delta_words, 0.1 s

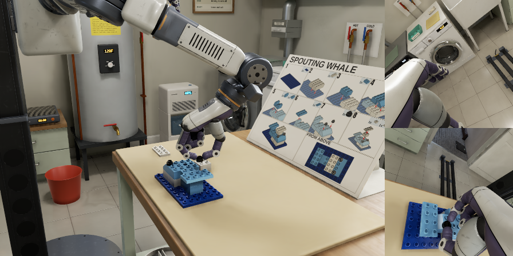R 14 306 708, -3 100 -2, -100 -3 -7, 4, tips 18 33 107, 18 58 108, 7 45 63, -10 43 57, -22 42 51. L -117 -10 1642, 0 100 0, -89 0 -45, 96, tips 15 12 123, 21 -106 124, 4 -106 125, -13 -107 122, -28 -104 102. Base. Camera 390, 0 31 95, 100 0 0

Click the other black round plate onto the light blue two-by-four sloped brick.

R left 15 down 4 away 37 tipaway 1 cw 13 close 4t500506497i501493496m500500500r500500500l500500501 B500500500
